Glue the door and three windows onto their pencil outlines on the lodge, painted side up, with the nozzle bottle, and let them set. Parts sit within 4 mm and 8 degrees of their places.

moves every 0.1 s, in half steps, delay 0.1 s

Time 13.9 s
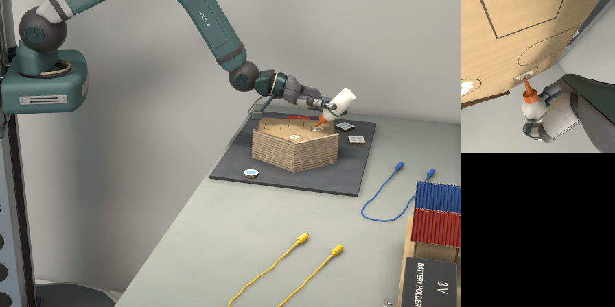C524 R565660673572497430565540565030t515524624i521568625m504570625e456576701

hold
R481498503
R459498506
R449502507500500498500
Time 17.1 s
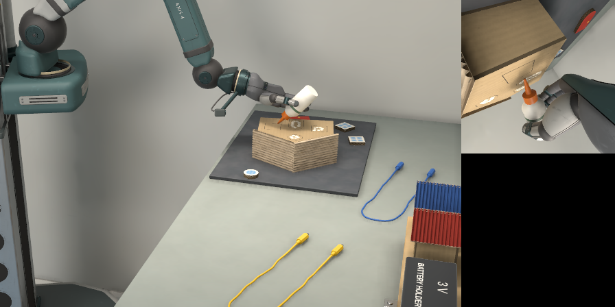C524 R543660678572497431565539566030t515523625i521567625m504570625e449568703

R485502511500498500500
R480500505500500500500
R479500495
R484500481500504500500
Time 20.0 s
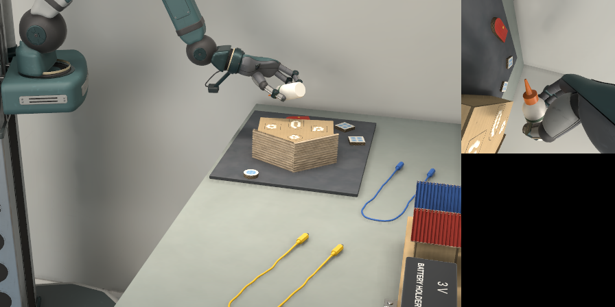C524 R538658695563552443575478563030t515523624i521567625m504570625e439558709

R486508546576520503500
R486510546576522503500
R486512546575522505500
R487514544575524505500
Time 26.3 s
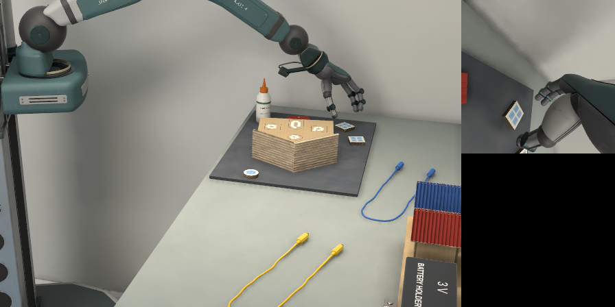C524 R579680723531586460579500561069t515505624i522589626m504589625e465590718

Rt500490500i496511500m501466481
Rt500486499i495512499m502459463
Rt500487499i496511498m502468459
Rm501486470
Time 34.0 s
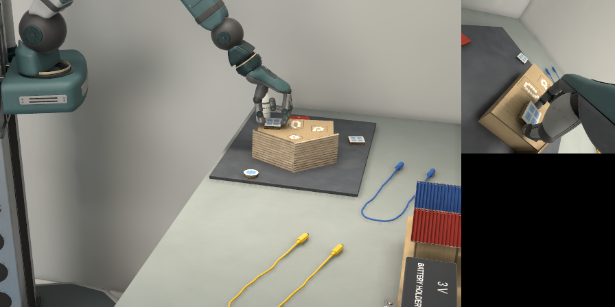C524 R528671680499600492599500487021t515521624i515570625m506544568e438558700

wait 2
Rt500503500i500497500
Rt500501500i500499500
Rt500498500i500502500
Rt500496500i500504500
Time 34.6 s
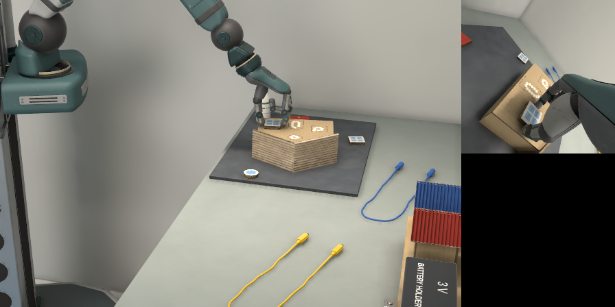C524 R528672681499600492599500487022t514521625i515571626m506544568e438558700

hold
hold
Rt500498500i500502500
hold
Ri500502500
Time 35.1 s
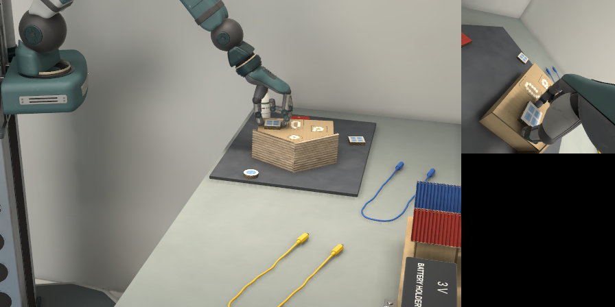C524 R528672681499600492599500487026t514518624i515574625m506544568e438558700

hold
hold
hold
R499486496502502500500
R497470489505508497500t501500500
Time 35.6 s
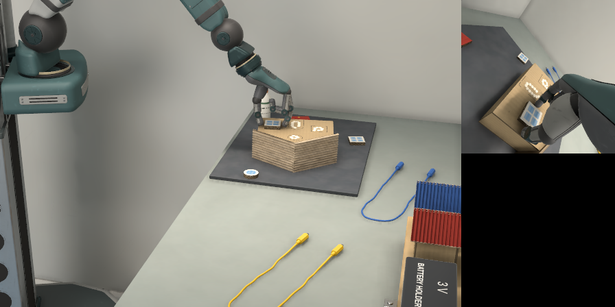C524 R528672681499600492599500486028t514517624i515575625m506544568e438558700

R488466474510522492500m500500502
R480472458518536488500t501501500m500500504
R477486446522544487500m500500505
R478498443522546485500m500500504
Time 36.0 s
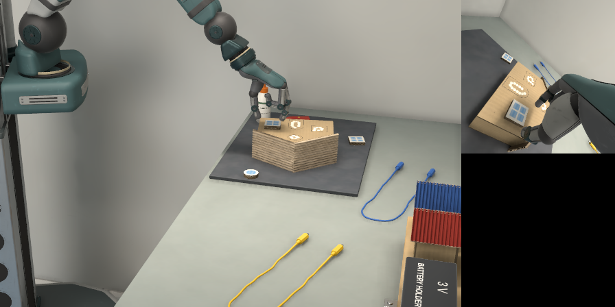C524 R526665675505600501595496468028t515517624i515576625m506544570e433555699

R476508442523546483500m500500503
R474514442523546481500
R472522441523546481500
R472528441524546479500
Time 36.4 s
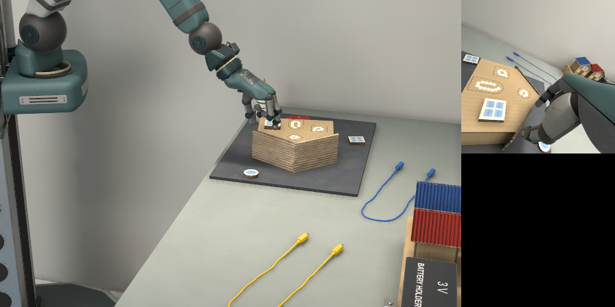C524 R521667664520597514578493438027t515518624i515576625m506544574e431554695

R472538441524546479500
R471546443524544479500
R474558448521540481500
R479564455517534482500
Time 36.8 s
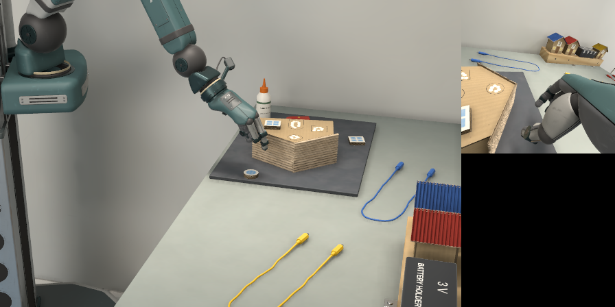C524 R517675653540589521553497415027t515518624i515576625m506544574e433558689

R484560467511522488500
R490548481506512493500
R494534490503506497500
R497524495
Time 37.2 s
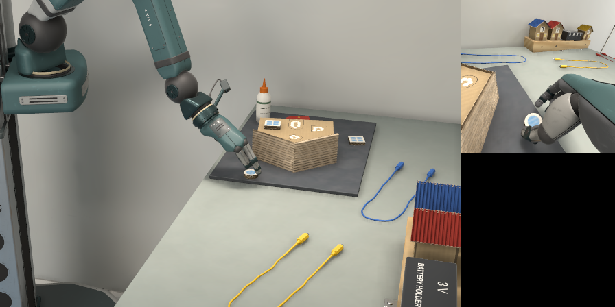C524 R514686647550584522540500408027t515518624i515576625m506544574e439565682

R499516498
R498510500
R500504500
R500504500
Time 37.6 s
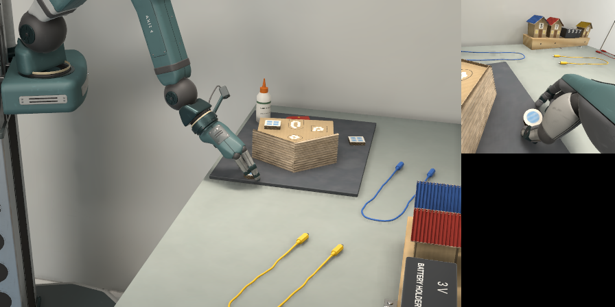C524 R514689647550584522539500408027t516518624i515576625m506544574e441568680

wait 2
Rt499505500i500495500
hold
Ri500499500
Rt499505500
hold
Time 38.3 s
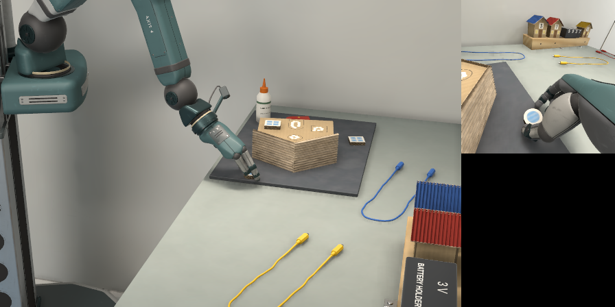C524 R514689647550584522539500408023t516521625i515575626m506544574e441568680

Rt499505500
Rt499505500
Rt499505500
Rt498506500
Rt498506500
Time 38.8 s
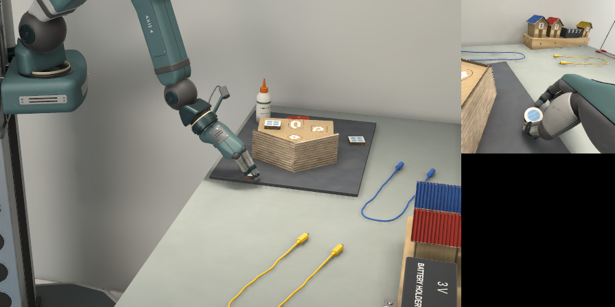C524 R514689647550584522539500408020t517524625i515576626m506544574e441568680

Rt498507499
Rt498507499
Rt498507499
Rt498503499i500497500
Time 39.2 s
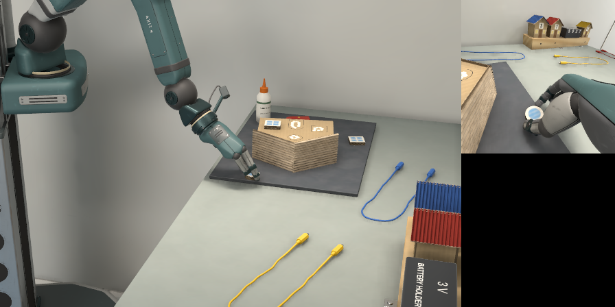C524 R514689647550584522539500408016t517529625i515576626m506544574e441568680

Rt499506498i501493499m500500498
Rm500500497
Rm500500497
R500502500i500494499m500500497
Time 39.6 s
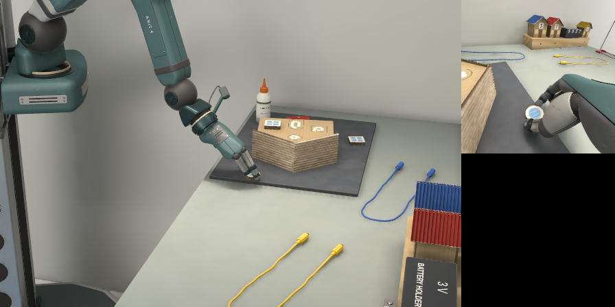C524 R514689647550584521539500408014t517530624i515575625m506544571e441568680

Rm500500497
hold
Rm500500497
R500492500
R501476502
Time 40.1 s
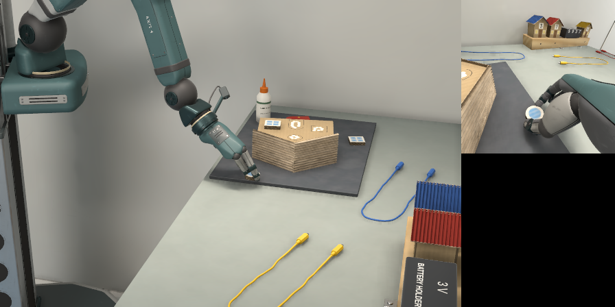C524 R514689647550584521539500408014t517530624i515575625m506544568e441568680

R509450506500498500500t499504499i501495500
R517424513500496500500i501496499
R534410521500492500500m500500501
R552410532500490500500i500496499
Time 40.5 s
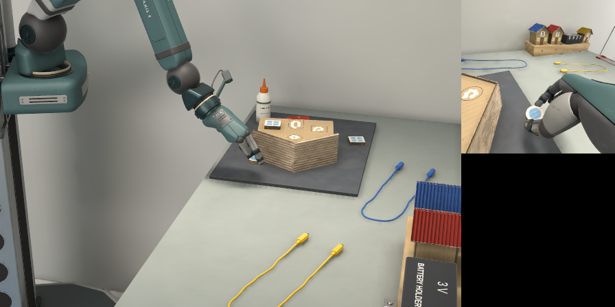C524 R517677648550584522541500409014t516530624i515575625m506544567e437562684

R568428540500486500500t501504499i500496500
R582454550500484500500
R582482550500486500500
R568508542500488500500
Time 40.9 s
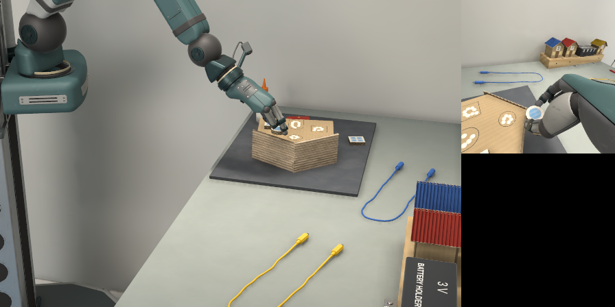C524 R531665657547584527550500413014t516530624i515575625m506544568e434557691

R548524531500492498500
R528528520500496498500
R513520512
R505508505500498500500
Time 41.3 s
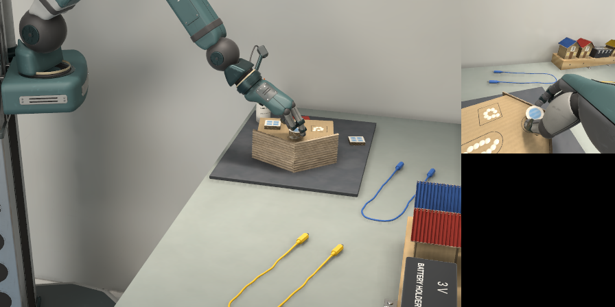C524 R540669663546584530554500416014t516530624i515575625m506544568e441562692

hold
R498500500500500500500
hold
R500504500
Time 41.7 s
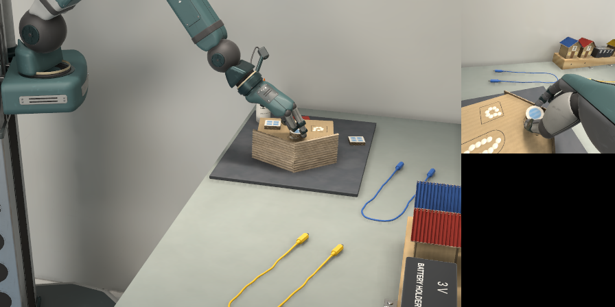C524 R540670663546584530555500416014t516530624i515575625m506544568e442563692

R501510502
R501512502
R501510502
R502506500
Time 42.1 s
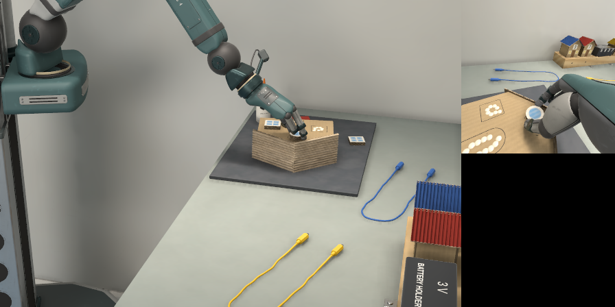C524 R540671663546584530555500416014t516530624i515575625m506544568e443564692

R502504500
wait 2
Rt500502500i500498500
Rt499500500i499500500
Rt500498500i500502500
Rt500497500i500503500
R500504500
hold
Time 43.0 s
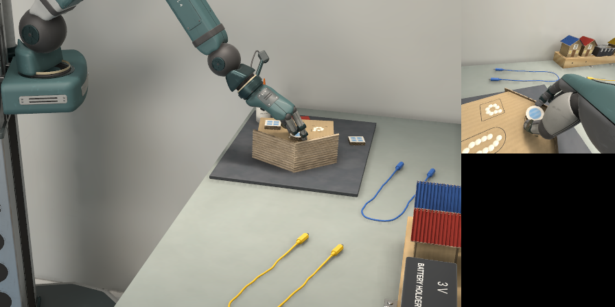C524 R540672664546584530555500416017t516528624i515576625m506544568e443564691

Ri500503500
Rt500498500i500504500
R500496500
R500486500t499498500
R500482500i500503500
R500488500t499495500i500498500m500500502
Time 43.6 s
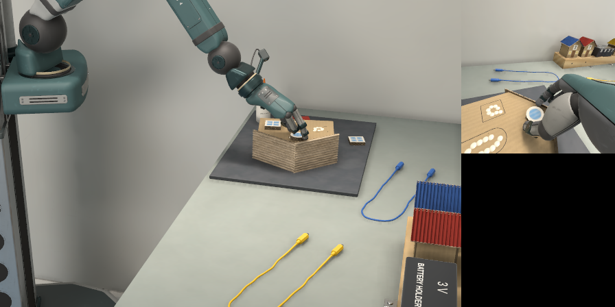C524 R540670663546584530555500416020t516526624i515579625m506544568e442564692

R500496500i500494500m500500504
Rm500500505
Rt500497500m500500504
R502500500495494505500t500495500i500501500m500500503
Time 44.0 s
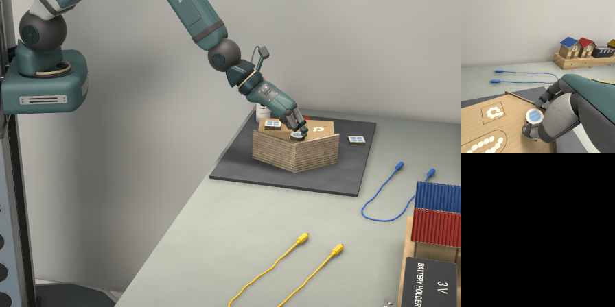C524 R540669663546584530555500416022t515522624i515575625m506544572e442563692

R504498501487482517500t500496500
R508496500478470527500
R511496497471458534500
R513498497465448532500
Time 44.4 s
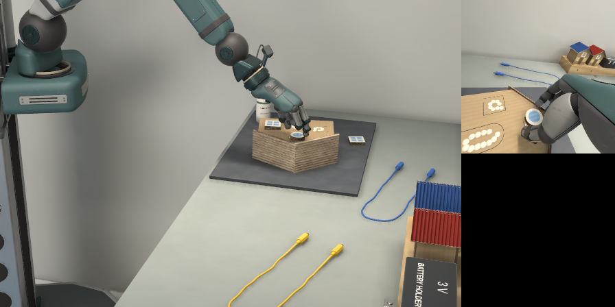C524 R541669663529592526567500426027t515518624i515576625m506544574e442563692

R513498497461444529500
R508500500461442523500
R505500503462442519500
R504502507461442515500
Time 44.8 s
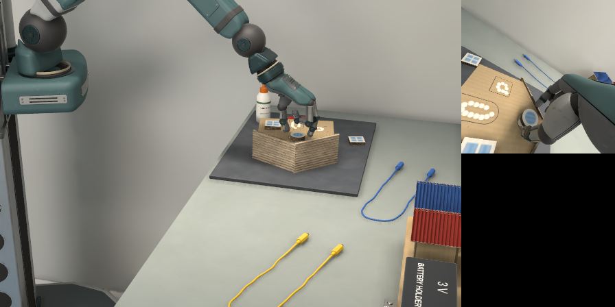C524 R542669662503600505591499459027t515518624i515576625m506544574e445566692

R502506509462446511500
R500508506467454506500
R500508506475466502500
R499508504482476499500
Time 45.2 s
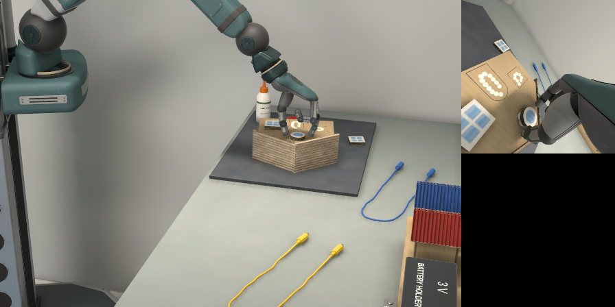C524 R542670662499598480600500494027t515518624i515576625m506544574e446567693

R499510504487484501500
R500508502494492500500
hold
hold
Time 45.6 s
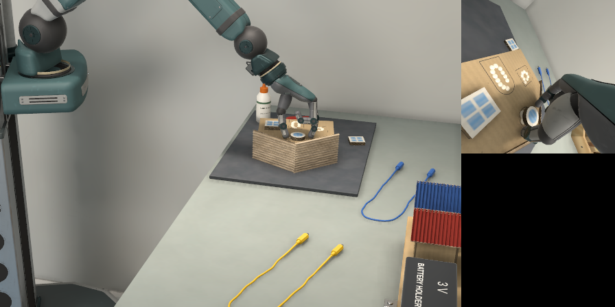C524 R542672662501596472600500504027t515518624i515576625m506544574e446567694

R500502500500500500500
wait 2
Rt500505500i500495500
hold
Rt500505500i500495500
Rt500505500i500495500
Ri500495500
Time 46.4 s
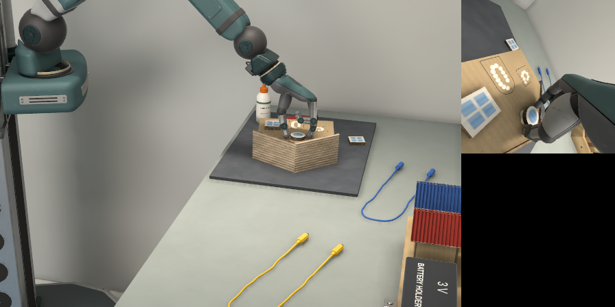C524 R542672662501596472600500504022t515521624i515573625m506544574e446567694

Rt500504500i500494500
Rt500499500i500494500
Ri500493500
Rt501506499i501495499
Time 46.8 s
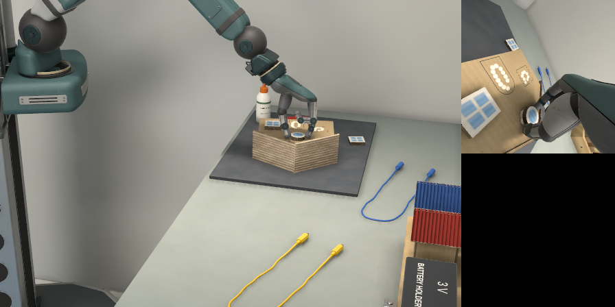C524 R542672663501596472600500504020t515521625i515568626m506544574e446567694

Rt501514497i502489497m500500497
Rt502521495i503483494
Rt502521495i503482494m500500497
R500504500i503482494m500500497
Rm500500497
R500506502m500500497
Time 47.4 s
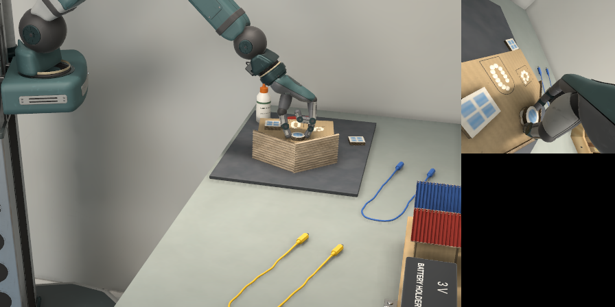C524 R542672662501596472600500504016t515524624i515567625m506544570e446567694

R500508502500500498500m500500497
R500508502499500496500
R498508501498500493500m500500497
R498508501497500489500
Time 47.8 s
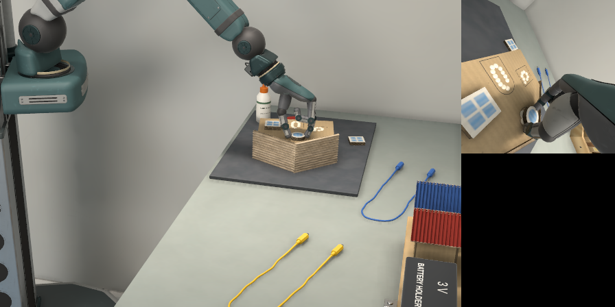C524 R542672663503596472600498504016t515524624i516567625m506544567e446567694

R500510502497500487500m500500497
R500510502497500489500
R500510502498500491500
Rt503519495m500501499
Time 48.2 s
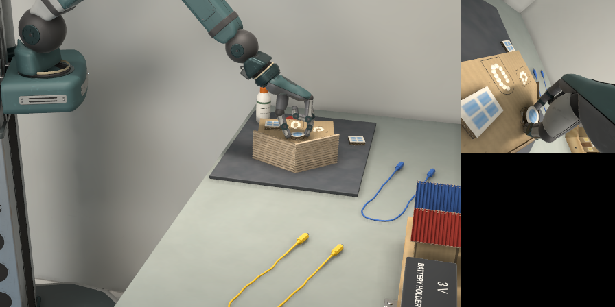C524 R542671663510595469599491504016t514524624i516567625m506544564e445565694

R502512500499500496500
hold
hold
R502506500t504517496i502483495
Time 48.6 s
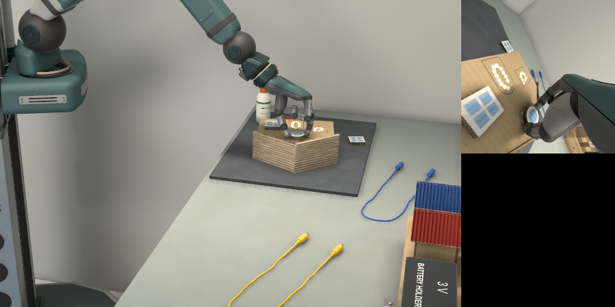C524 R542671663512594469599489504016t514524624i516567625m506545563e445565694

R502502500t503514497i501486496
R502498500t503512498i501488497
R501494502501500502500t502510498i501490498
R504490501505500512500t502508499i501493499
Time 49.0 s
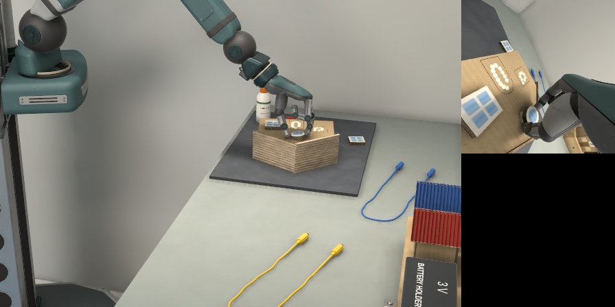C524 R542671662512594469599489504017t516524624i515567625m506545563e444565694

R506488500507500522500t501505499i501496499m500500501
R504492499506500518500t500505499m500499503
R502496500m500499504
hold
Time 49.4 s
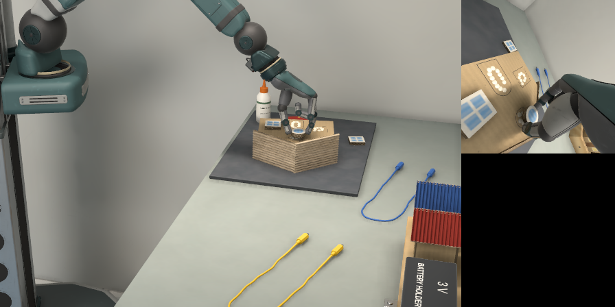C524 R542669663501596472600500504018t516524624i515568625m506544565e445566694

hold
R495508503
R491516504
R493514504
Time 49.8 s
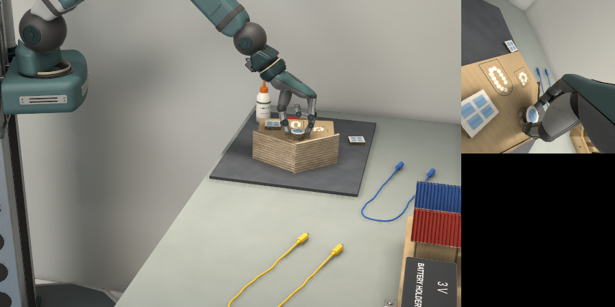C524 R542670663501596472600500504017t516524624i515568625m506544567e445566694

R498510501
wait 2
Rt500504499i500496499m500500501
Rt500501500i500499500
Rt500499500i500501500m500500499
Rt500497500i500503500m500500499
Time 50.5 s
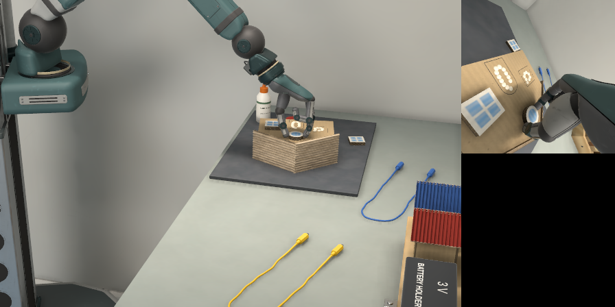C524 R541672663501596473600500504018t516523624i515569626m506544567e445566694

Rt500496500i500504500
hold
Rt500497500i500503500
Rt500497500
hold
Rt501498500
Ri501502500
